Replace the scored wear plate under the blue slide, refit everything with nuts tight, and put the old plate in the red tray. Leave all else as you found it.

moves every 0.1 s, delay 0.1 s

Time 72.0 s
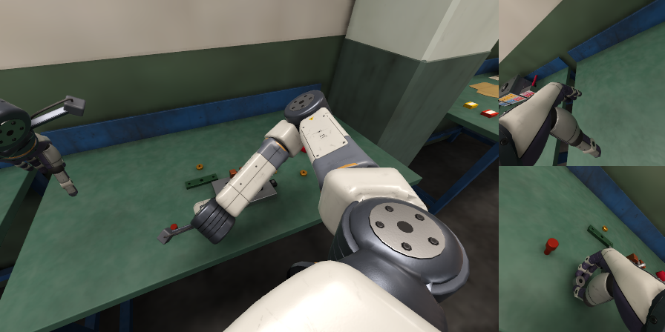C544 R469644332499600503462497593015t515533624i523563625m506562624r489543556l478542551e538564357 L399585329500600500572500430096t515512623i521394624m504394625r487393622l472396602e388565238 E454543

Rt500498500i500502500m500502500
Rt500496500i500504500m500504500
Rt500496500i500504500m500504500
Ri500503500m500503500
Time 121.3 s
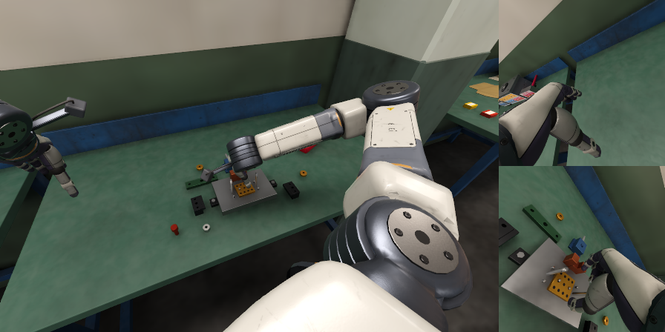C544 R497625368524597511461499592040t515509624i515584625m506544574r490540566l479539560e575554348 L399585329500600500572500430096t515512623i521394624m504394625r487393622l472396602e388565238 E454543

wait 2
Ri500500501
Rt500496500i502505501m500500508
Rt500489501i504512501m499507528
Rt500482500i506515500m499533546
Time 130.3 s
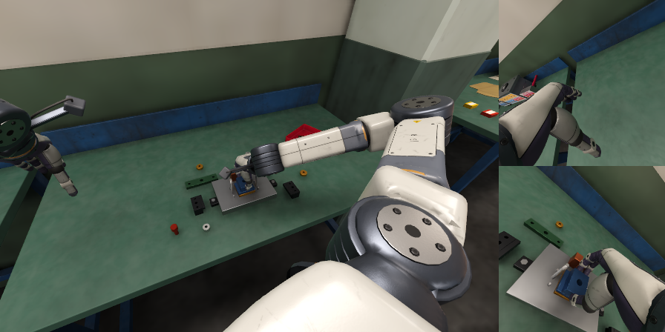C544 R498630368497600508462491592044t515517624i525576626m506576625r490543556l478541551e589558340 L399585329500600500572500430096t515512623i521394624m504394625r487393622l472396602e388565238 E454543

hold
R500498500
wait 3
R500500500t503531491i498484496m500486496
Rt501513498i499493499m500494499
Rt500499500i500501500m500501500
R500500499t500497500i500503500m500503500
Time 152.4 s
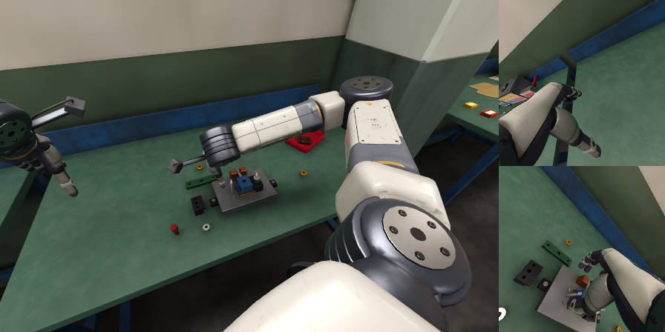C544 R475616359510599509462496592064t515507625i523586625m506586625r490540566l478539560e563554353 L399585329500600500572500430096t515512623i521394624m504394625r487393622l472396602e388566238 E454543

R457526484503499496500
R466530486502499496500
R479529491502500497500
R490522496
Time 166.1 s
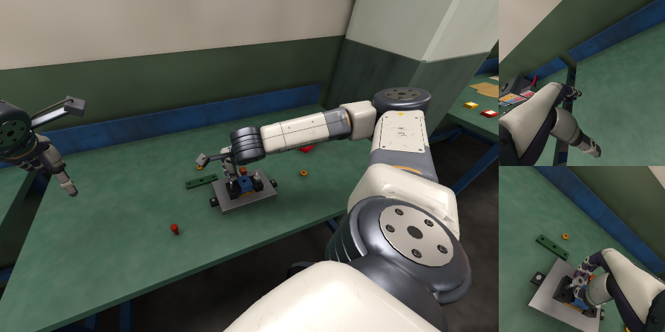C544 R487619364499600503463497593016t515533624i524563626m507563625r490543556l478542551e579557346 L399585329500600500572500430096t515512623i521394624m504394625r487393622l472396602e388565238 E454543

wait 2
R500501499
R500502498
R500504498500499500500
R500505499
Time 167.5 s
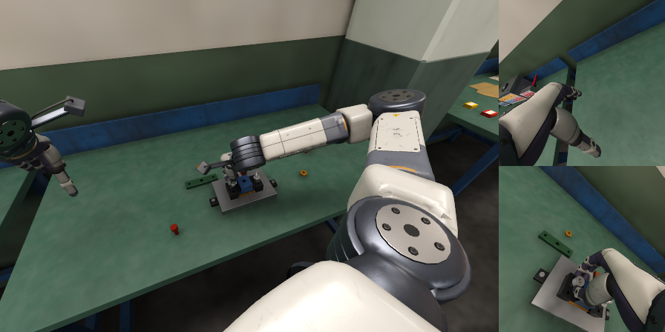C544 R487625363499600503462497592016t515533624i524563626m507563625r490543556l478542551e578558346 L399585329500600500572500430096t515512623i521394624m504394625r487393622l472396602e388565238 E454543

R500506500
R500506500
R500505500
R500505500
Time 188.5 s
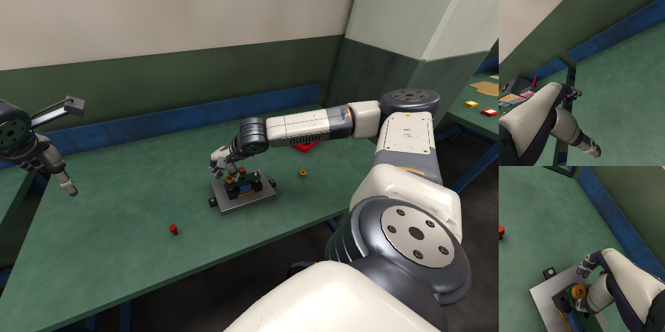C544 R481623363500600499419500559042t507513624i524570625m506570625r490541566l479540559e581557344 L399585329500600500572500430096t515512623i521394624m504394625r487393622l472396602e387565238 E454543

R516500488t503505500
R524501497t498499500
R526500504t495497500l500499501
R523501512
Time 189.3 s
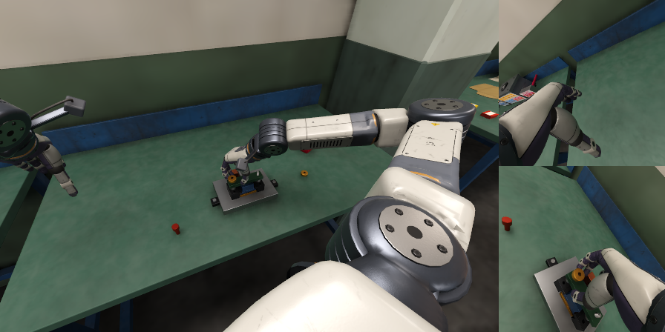C544 R493622364499600500419499559036t515524624i526580626m506571626r490541566l479539560e594558336 L399585329500600500572500430096t515512623i521394624m504394625r487393622l472396602e389565238 E454543

R484500512m500502500
R476500504i500499500m501504501
R474500496i501502500
R479500488i501503500m500502501
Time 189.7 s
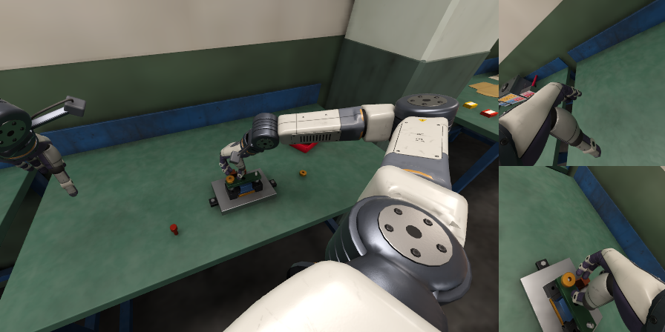C544 R487623369500600499419500559029t515524624i523567625m506568624r490541566l479539560e587557341 L399585329500600500572500430096t515512623i521394624m504394625r487393622l472396602e388565238 E454543

R483499481t504504500
R489500476t511508500
R494499475t516512500
R504499481t514516499
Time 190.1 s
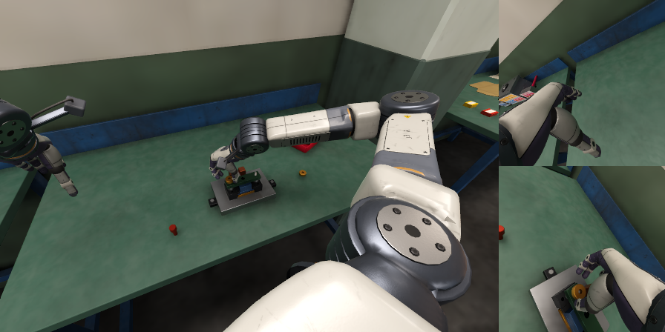C544 R481623365500600500419501559042t503513624i524570625m506570625r490541566l479539560e581557344 L398585329500600500572500430096t515512623i521394624m504394625r487393622l472396602e387565238 E454543

R516500488t503505500
R524501496t498499500
R526501504t496497501
R523501513t497497500
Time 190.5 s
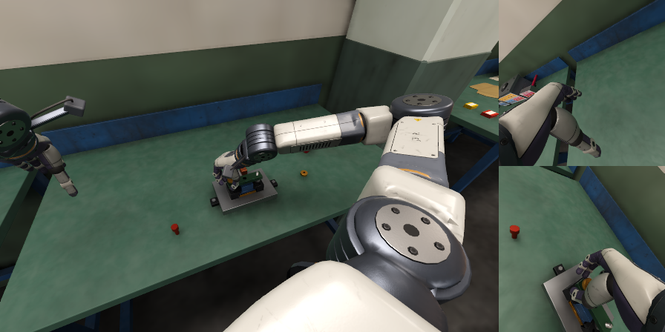C544 R486623358499600500419500559030t518527624i524570625m506573626r490541566l479539560e588558340 L399585329500600500572500430096t515512623i521394624m504394625r487393622l472396602e388565238 E454543

R520502520m498488497
R514503523m498483496
R508503524i497490499m499484496
R496502519i496486499m500495499
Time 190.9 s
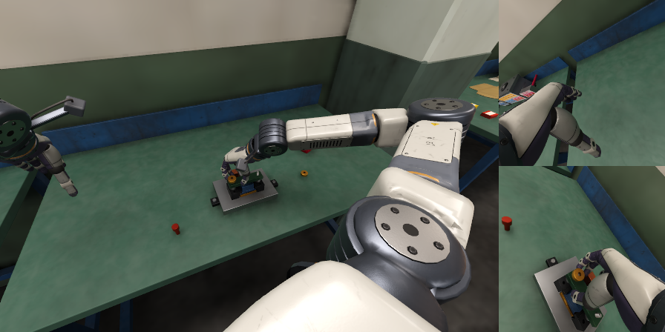C544 R493623364499600500419500559037t515524624i526580626m506571625r490541566l479539560e594558336 L399585329500600500572500430096t515512623i521394624m504394625r487393622l472396602e389565238 E454543

R484500512i498490499m500502501
R476499503i500499500
R475500496i501502500m500504501e479496515 Le500500501
R479500488i501504500
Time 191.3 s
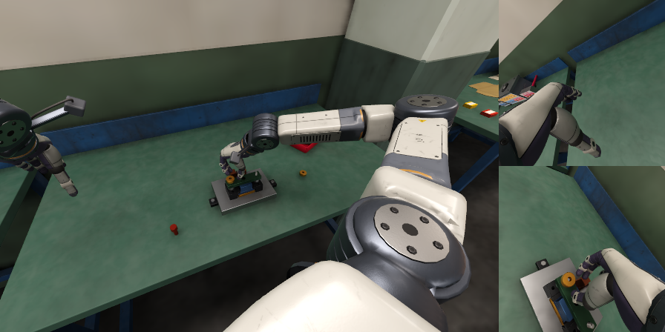C544 R487623369500600499419500559029t515524624i523566625m506568625r490541566l479539560e587558341 L399585329500600500572500430096t515512623i521394624m504394625r487393622l472396602e388565238 E454543

R483499482
R488500476t511508500
R494499475t516512500
R504499480t513516499
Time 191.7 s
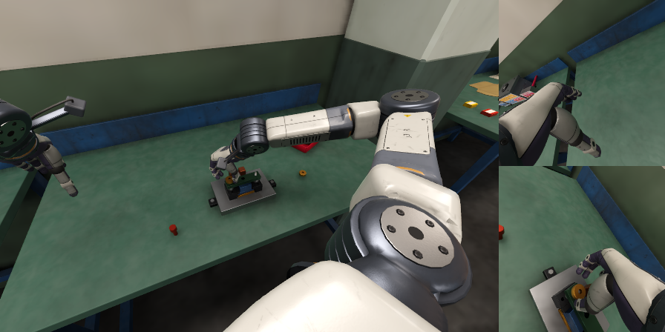C544 R481623363500600499419500559042t507513624i524570625m506570625r490541566l479539560e581557344 L399585329500600500572500430096t515512623i521394624m504394625r487393622l472396602e387565238 E454543

R516501487t503505500
R524501497t498499500
R526500505
R523500513t497497500
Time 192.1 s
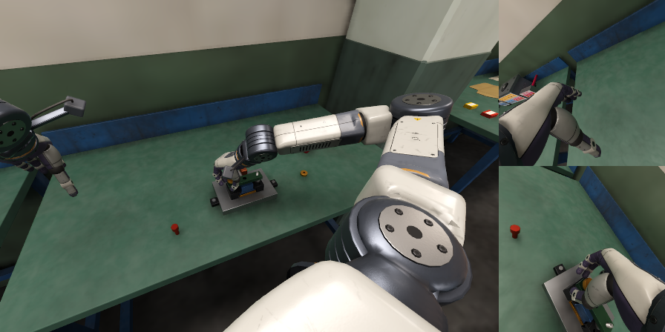C544 R486623358499600500419500559030t518526624i524570625m506573626r490541566l479539560e588557340 L399585329500600500572500430096t515512623i521394624m504394625r487393622l472396602e388565238 E454543

R520502520m498488498
R514503523i499497500m498482497
R508503523i497490499m499484496
R496502518i497486499m500496499
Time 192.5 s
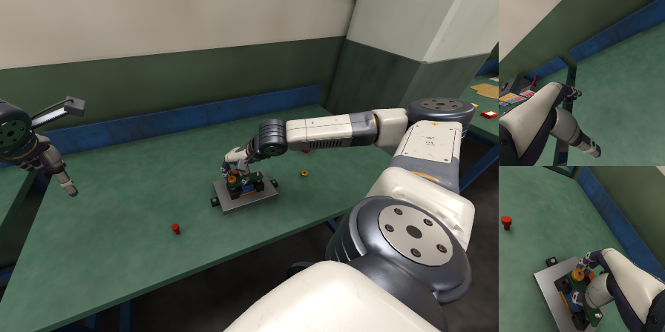C544 R493623364499600500419499559037t515524624i526580626m506571626r490541566l479539560e594558336 L399585329500600500572500430096t515512623i521394624m504394625r487393622l472396602e389565238 E454543

R484500512i498490499m501502501
R476500504i500499500m501504501
R474500496i500502501m500503501
R478500488i501504500m500502500
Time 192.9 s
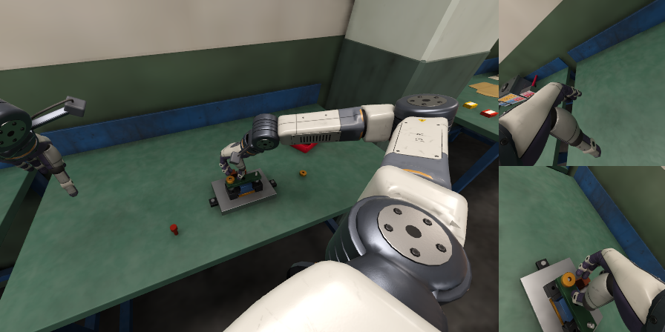C544 R487623369500600499419500559029t515523624i523566625m506568625r490541566l479539560e587557341 L399585329500600500572500430096t515512623i521394624m504394625r487393622l472396602e388565238 E454543

R483499481t504505500
R489499476t511509501i500501500
R494499474t517513501
R504500481t514516500
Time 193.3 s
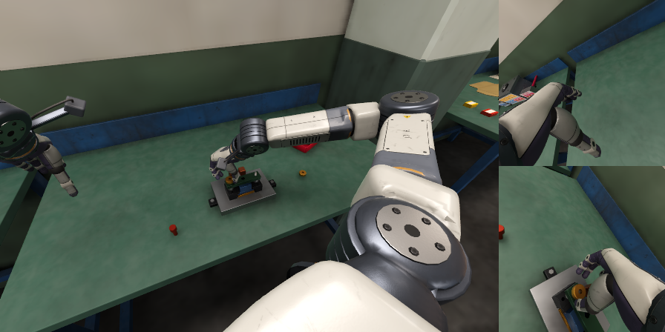C544 R481623363500600499419500559042t507513624i524570625m506570625r490541566l479539560e581557344 L399585329500600500572500430096t515512623i521394624m504394625r487393622l472396602e387565238 E454543

R516501488t503505499
R522501501t498499500
R519500511t496496500
R508500515
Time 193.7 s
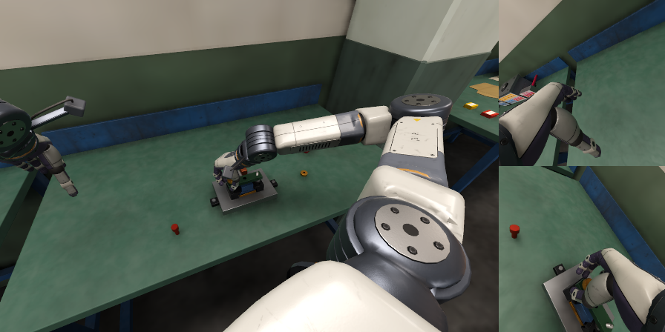C544 R486623358500600500419500559029t518527624i524570626m507572626r490541566l479539560e588558340 L399585329500600500572500430096t515512623i521394624m504394625r487393622l472396602e388565238 E454543

R498502514m499492499
R496501509m499492498
R498500504m499497499
Rm499500500
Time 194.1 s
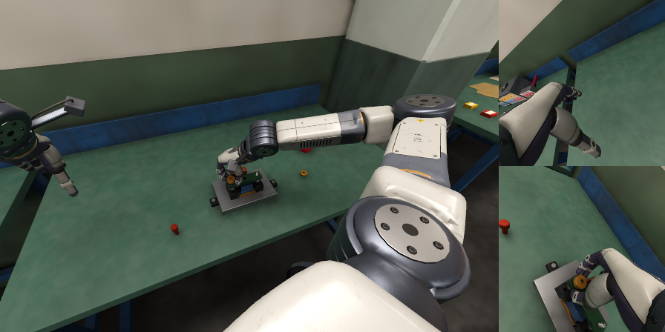C544 R487624363500600499419500559031t515524624i524570626m506569625r490541566l479539560e588558340 L399585329500600500572500430096t515512623i521394624m504394625r487393622l472396602e388565238 E454543

Rm500502501
hold
hold
R492499501
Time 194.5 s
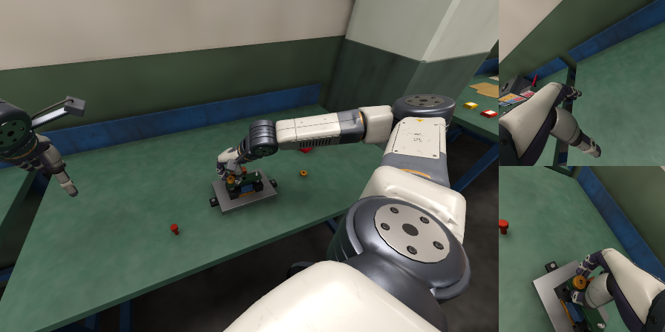C544 R487624364500600500419500559031t515524624i524570626m506570626r490541566l479539560e588558340 L399585329500600500572500430096t515512623i521394624m504394625r487393622l472396602e388565238 E454543

R485499500
R484499493
R489499486t501504500e491497506 Le500500501
R501500484t501506500
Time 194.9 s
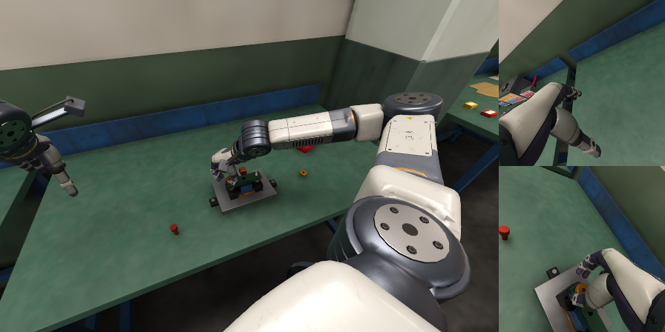C544 R483623363500600500419500559036t514519625i524570626m506570626r490541566l479539560e584558343 L399585329500600500572500430096t515512623i521394624m504394625r487393622l472396602e388565238 E454543

R514500488t500502500
R523500495
R525500504t500499500
R522501513m500497499
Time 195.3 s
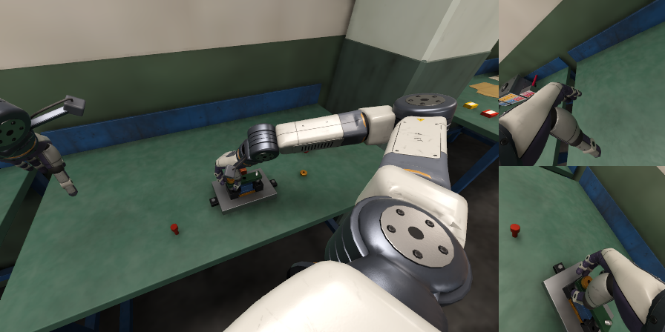C544 R487623358499600500419499559034t515524625i524570626m507577627r490541566l479539560e588557340 L399585329500600500572500430096t515512623i521394624m504394625r487393622l472396602e388565238 E454543

R520502520500501499500m498488497
R514503523m498483496
R508503523i497490499m499484496
R495502518i497487498m500496499
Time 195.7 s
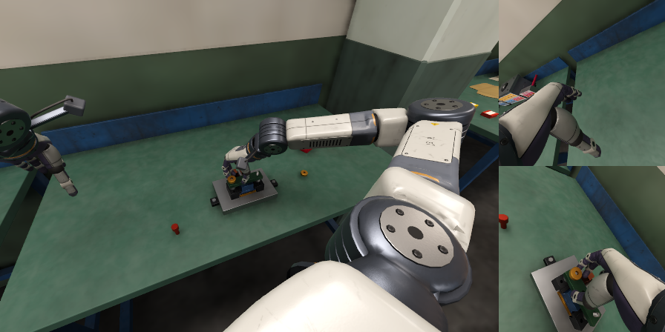C544 R493623366500600500419500559035t515524625i525578626m506568625r490541566l479539560e593558336 L399585329500600500572500430096t515512623i521394624m504394625r487393622l472396602e388565238 E454543

R483500512i499491498m500502501
R476500504i500499500m500504502
R475500496i501502501m500503501
R479500488m500502500
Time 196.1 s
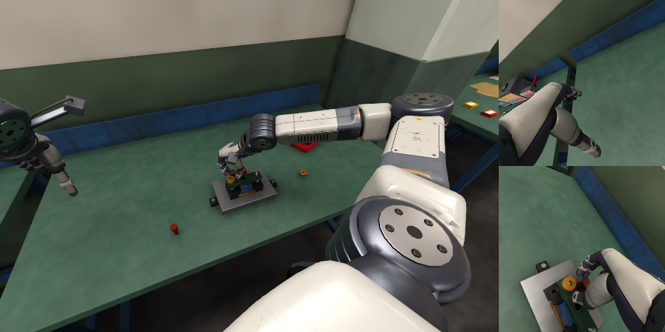C544 R486623369500600500419500559031t514522625i523567625m506569625r490541566l479539560e587557341 L399585329500600500572500430096t515512623i521394624m504394625r487393622l472396602e388565238 E454543

R483499481t505505500i500502500
R489499476t511508500
R494499474t517512500
R504499480t515516499
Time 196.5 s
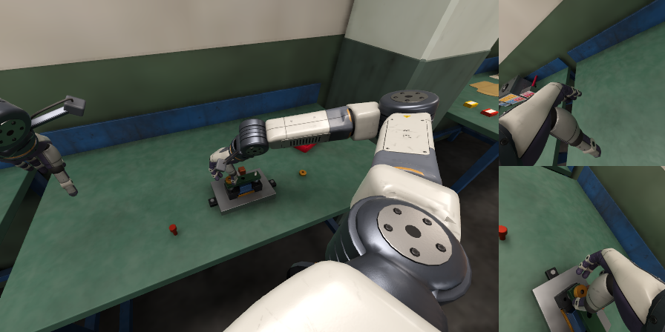C544 R481623362500600500419500559038t511517625i523570625m506570625r490541566l479539560e582557344 L399584329500600500572500430096t515512623i521394624m504394625r487393622l472396602e387565238 E454543

R515501488t504505499
R524501497t498499500
R526500504t495497500
R523500512
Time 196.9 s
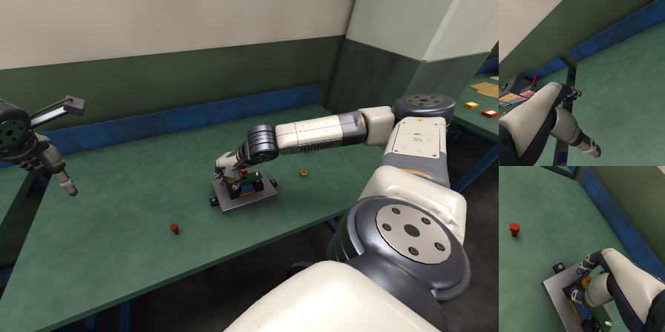C544 R487623358499600500419499559032t518526624i523570625m507576626r490541566l479539560e588558340 L399585329500600500572500430096t515512623i521394624m504394625r487393622l472396602e388565238 E454543

R520502520m498489498
R514503524m498483497
R508503523i498490499m499485497
R496502518i498487498m500496499
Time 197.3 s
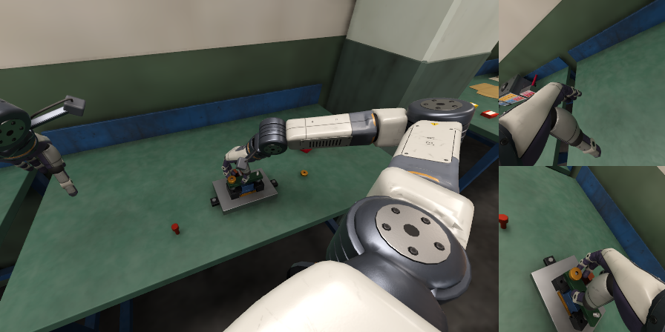C544 R493623366500600500419500559034t515524624i525577626m506569625r490541566l479539560e593558336 L399585329500600500572500430096t515512623i521394624m504394625r487393622l472396602e388565238 E454543

R483500512i499492499m500502501
R475500504i500499500
R475500496i500502501m500503501e480497515
R480500488e482496512
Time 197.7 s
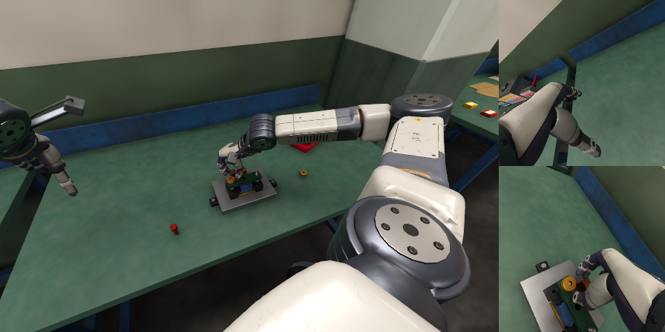C544 R486623369500600500419500559030t513523624i523567625m506569626r490541566l479539560e587558341 L399585329500600500572500430096t515512623i521394624m504394625r487393622l472396602e388565238 E454543

R484499481t504503500i500502500
R489500476t510506501
R494499473t517508502
R504499479t517514500
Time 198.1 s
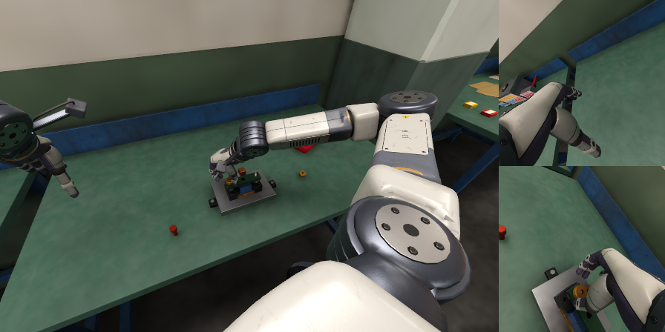C544 R481624362500600500419500559038t510516625i524570625m506570626r490541566l479539560e581558344 L399586329500600500572500430096t515512623i521394624m504394625r487393622l472396602e387565238 E454543

R516500488t505506499
R524501497t498500499
R526501504
R523501512t496497500
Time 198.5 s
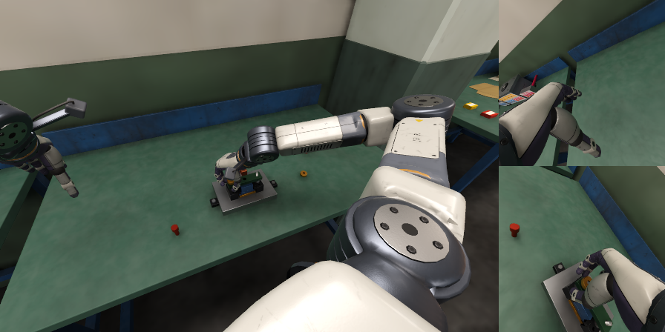C544 R487624358499600500419499559032t518526624i524570625m507576627r490541566l479539560e588558340 L399586329500600500572500430096t515512623i521394624m504394625r487393622l472396602e388565238 E454543

R520502520m498489497
R514503524m498483496
R509503525i497492499m499483495
R497502520i496487498m500494498
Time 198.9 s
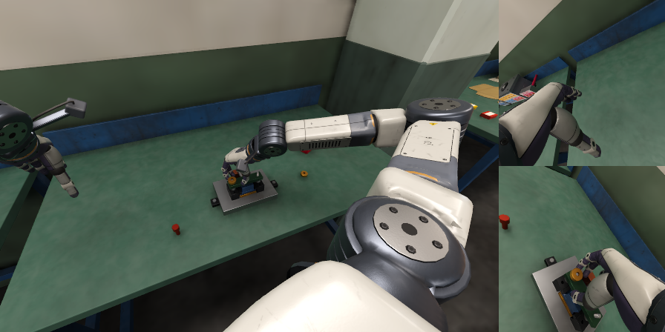C544 R493624366500600500419500559035t515524624i525578626m506569625r490541566l479539560e593558337 L399586329500600500572500430096t515512623i521394624m504394625r487393622l472396602e389565238 E454543

R485500512m500501501
R478499500i500499500m500504502
R481500489t500504501i501498501m500498502
R493500485
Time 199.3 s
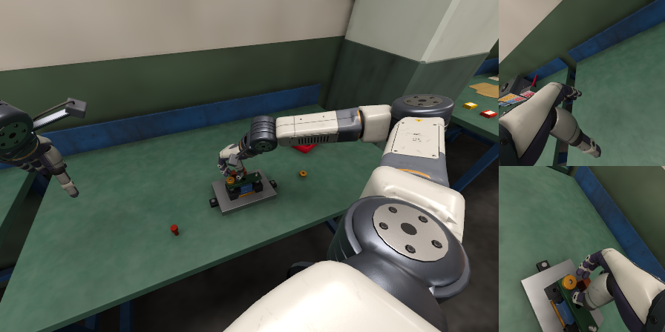C544 R487624368500600500419500559030t514523624i523568625m506568625r490541566l479539560e588558341 L399586329500600500572500430096t515512623i521394624m504394625r487393622l472396602e388565238 E454543

R503500485t504501500i500496500m500495500
R504500490t506505500i500499500m500499500
Rt504511497i500497499m500497498r500500499l500501499
Rt502521495i499492498m500492497r500500497l501500498
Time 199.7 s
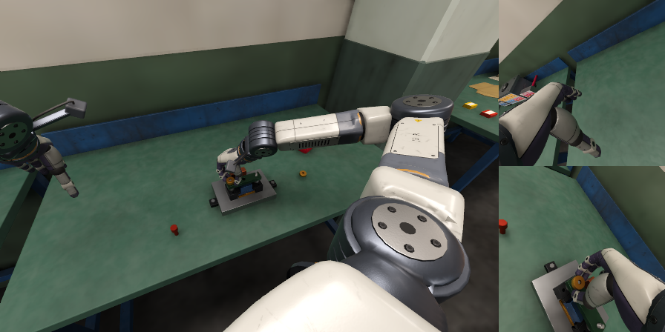C544 R486624364500600500419500559025t515525625i524565625m506564626r490541566l479539560e587558341 L399586329500600500572500430096t515512623i521394624m504394625r487393622l472396602e388565238 E454543

Rt503526491i498488496m500488495l501500497
Rt503528490i498488496m500488495r500500497l501500497
R500500500500507500500t503528490i498488496m499487495r500500497
R500500500500518500500m499487494r500500497l501500497
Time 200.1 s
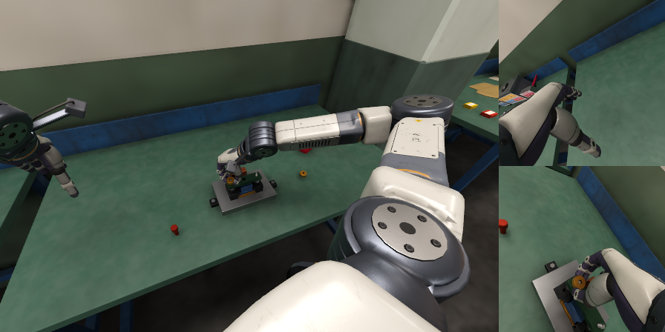C544 R487625364500600500419500559020t515529624i523564625m506563625r490540563l479539557e587558341 L399586329500600500572500430096t515512623i521394624m504394625r487393622l472396602e388565238 E454543

R500500500500525500500r500500497l500500498
R500500501500528500500t506527490r500500497l500500498
R500500501500529500500l500501498
R500500501500530500500t509527490r500501498l500501498
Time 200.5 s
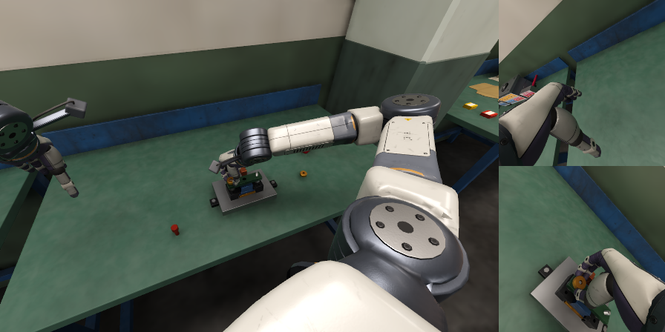C544 R487625364500600500445500584019t510529624i524563625m506563625r491540559l479539554e584559343 L399586329500600500572500430096t515512623i521394624m504394625r487393622l472396602e388565238 E454543

R501499501500526500500
R501499501500518499500t511527490r499501498l500501499
R500500500500498500500
Rt513527490r499501499l500501499
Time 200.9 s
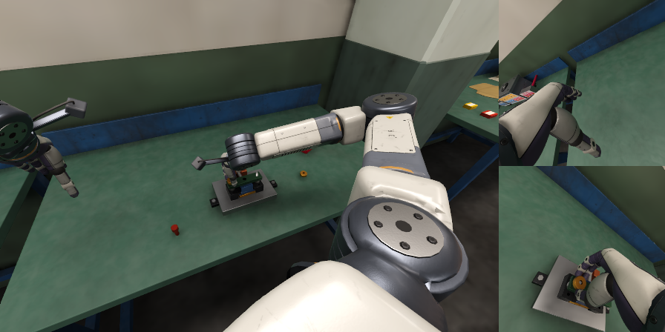C544 R487625364500600500472500596019t509529624i524562625m506564625r490541557l479540552e576560348 L399586329500600500572500430096t515512623i521394624m504394625r487393622l472396602e388565238 E454543

hold
hold
Rt513527490i498488496r500502499l500501499
Rt511524492i498490497m500488495r500501499
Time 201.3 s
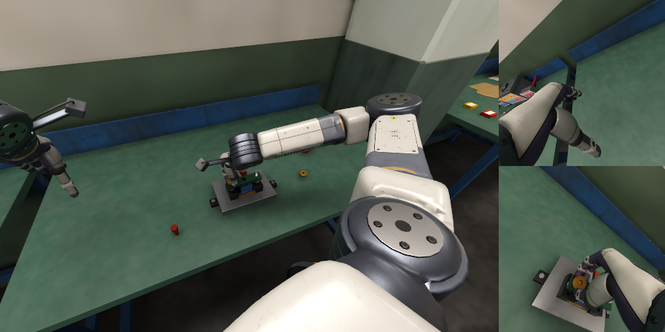C544 R487625364499600500465500594019t510529624i524563625m506563625r490542556l478541551e578560347 L399586329500600500572500430096t515512623i521394624m504394625r487393622l472396602e388565238 E454543

Rt505510498i499496499m500495498l501500500
Rt500499500i500501500m500501500r500499501l500499501
Rt500497500i500503500m500503500r500499501
Rt500496500i500505500m500504500
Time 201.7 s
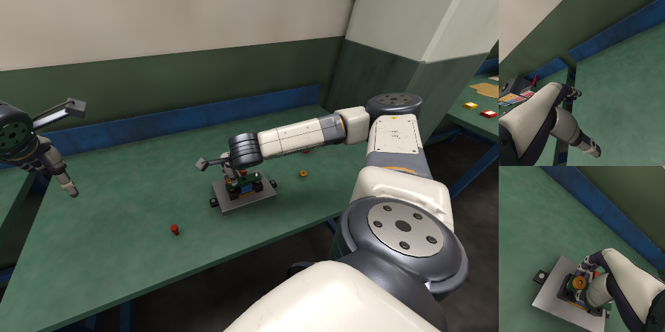C544 R487625364499600500465500594022t510528624i525564625m506565625r490542556l478541551e578560347 L399586329500600500572500430096t515512623i521394624m504394625r487393622l472396602e388565238 E454543

Rt503493500i499508500m500507500r500499502l500500501
Rt504494500i499506500r500499506l501497503
Rt504497500l501498505
Rt503498500i500502500m500502500l501499503
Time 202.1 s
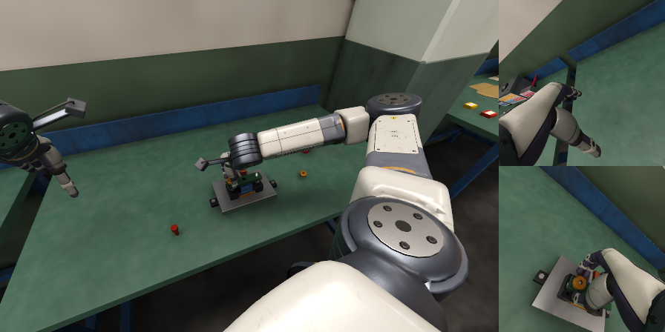C544 R487625364499600500465500594036t513521624i524571625m506572625r490541560l478539553e578560347 L399586329500600500572500430096t515512623i521394624m504394625r487393622l472396602e388565238 E454543

R500493500r500500502l501500502
R501483500r500500502l501500502
R505472502500499500500r500500502l501499502
R511466504500496500500r500500502l500500502
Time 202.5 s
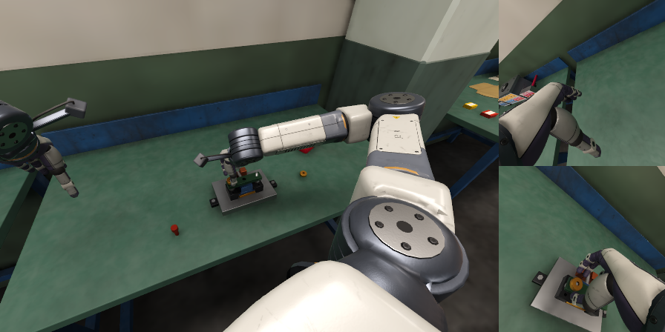C544 R487621364499600500465500594038t515520624i524573625m506573625r490541563l479539556e579559346 L399586329500600500572500430096t515512623i521394624m504394625r487393622l472396602e388565238 E454543

R524469510500493500500r500500502
R539477516500492500500l500500501
R550488520500492500500r500499501l500500501
R553497521500491500500
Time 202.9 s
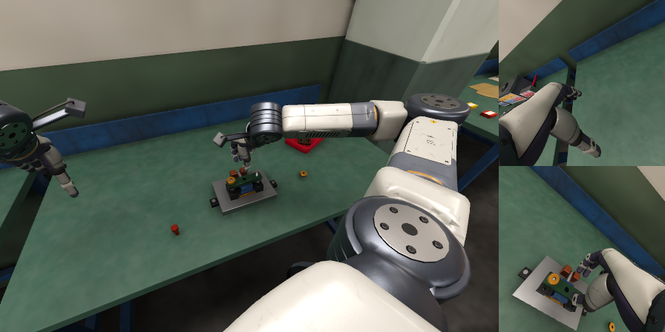C544 R499609369499600500457500590038t515520624i524573625m506573625r490541566l479538559e591557338 L399586329500600500572500430096t515512623i521394624m504394625r487393622l472396602e388565238 E454543

R553505522500491500500l500501501e539500458
R552509522500491500500e532501461
R551513521500491500500e525501465
R550517521500491500500e519500470
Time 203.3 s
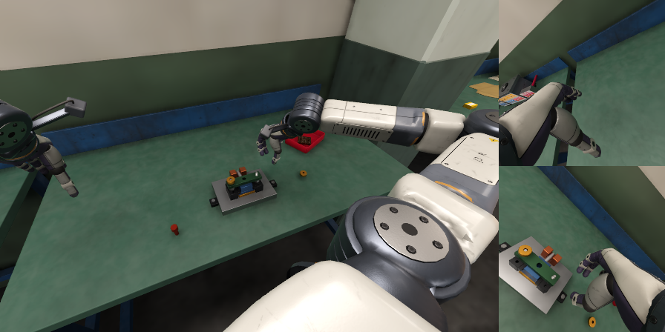C544 R521611377499600500446500584038t515520624i524573625m506573625r490540566l478539560e607556321 L399585329500600500572500430096t515512623i521394624m504394625r487393622l472396602e388565238 E454543

R550521521500490500500e514499476
R548523520500490500500e510499482
R547528519501491500500e506500488
R544532518501491500500e502504494
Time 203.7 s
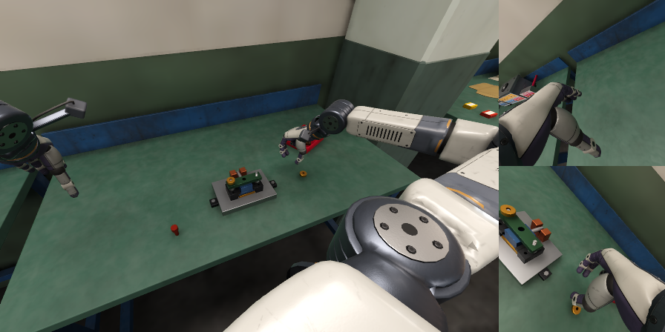C544 R541620386499600499435500576038t515520624i524573625m506573625r490540566l478539560e613556310 L399586329500600500572500430096t515512623i521394624m504394625r487393622l472396602e388565238 E454543

R536536515500491499500e499506501
R526538511500492499500e496509507
R515532507501494500500e496505508
R506523503501496500500e496504507
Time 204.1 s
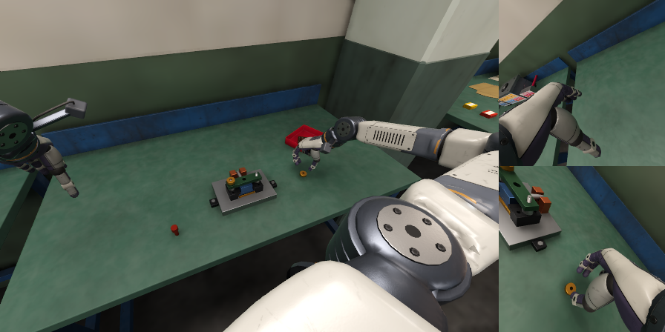C544 R555635391499600499427500568038t515520624i524573625m506573625r490540566l478539560e613559310 L399586329500600500572500430096t515512623i521394624m504394625r487393622l472396602e388565238 E454543

R501512500e498501504
Re499500502
R500501499
hold
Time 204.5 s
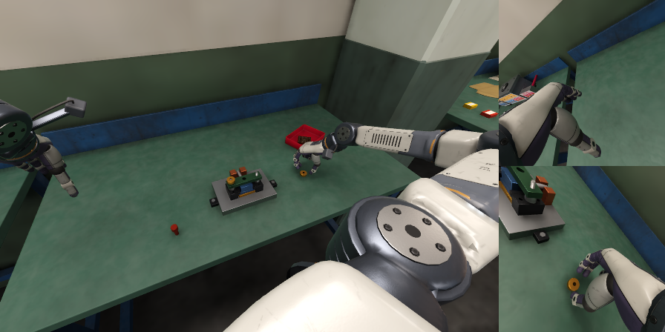C544 R555639392499600500425499566038t515520624i524573625m506573625r490540566l478539560e612559312 L399585329500600500572500430096t515512623i521394624m504394625r487393622l472396602e388565238 E454543

hold
R500508500500500499500
R500516500t500504500i500497500m500496500
R500516500t500503500i500499500m500498500
R500510500t500504500i500497500m500497500
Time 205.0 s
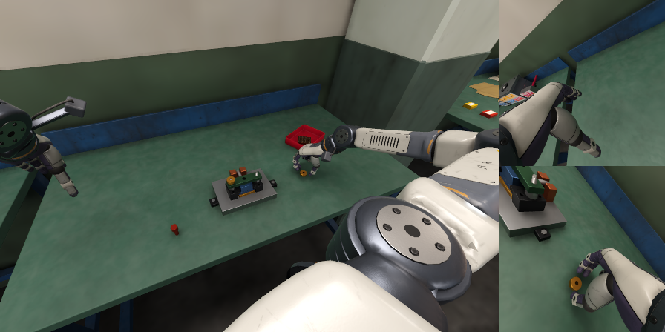C544 R555641392500600500425500566038t515520624i524573625m506573625r490540566l478539560e611559313 L399585329500600500572500430096t515512623i521394624m504394625r487393622l472396602e388565238 E454543

R500505500t500503500i500499500
Rt501508499i499496500m500496499r500501498l501500498
Rt500501500i499500500m500499500r500501500l501500500
Rt500506499i500497500m500496499r500500499l500500499
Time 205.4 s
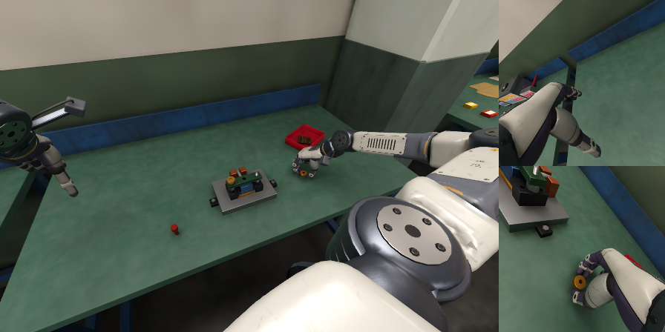C544 R555645392500600500425500566029t515526624i524569625m506569625r490540566l479539559e611559314 L399585329500600500572500430096t515512623i521394624m504394625r487393622l472396602e388565238 E454543

Rt500510498i500495499m500494499r500500497l500500497
Rt501511497i500494499m500494498r500500497l500500497
Rt501511497i499493498m500494498r500500497
Rm500494498r500500497l501501498
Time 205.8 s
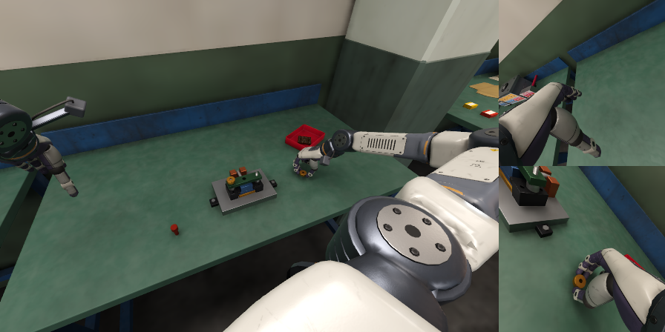C544 R555645392500600500425500566022t515530623i524567625m506566625r490540563l479539557e611559314 L399585329500600500572500430096t515512623i521394624m504394625r487393622l472396602e388565238 E454543

Rl501501498
Ri499494499r500500497l501501498
Rr500501497l500500498
hold
